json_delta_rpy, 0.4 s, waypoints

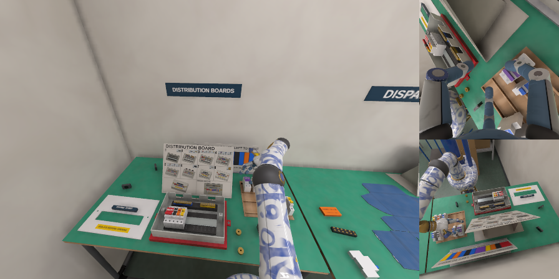R 625 -8 135, -10 61 -79, 13 -78 -61, 64, tips 0 -40 146, 35 21 146, -35 20 147. Base. Camera 30 157 719, 86 6 -51, 7 -100 0

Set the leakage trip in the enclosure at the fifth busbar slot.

{"arm": {"position": {"x": 25.8, "y": -8.6, "z": -5.6}, "rotation": {"roll": 1.7, "pitch": -0.9, "yaw": -8.7}, "grip": 0.46, "thumb": {"thumb_x": 0.0, "thumb_y": -0.2, "thumb_z": 0.0}, "index": {"index_x": -0.2, "index_y": -0.2, "index_z": -0.1}, "middle": {"middle_x": -0.5, "middle_y": 0.5, "middle_z": 0.1}}}
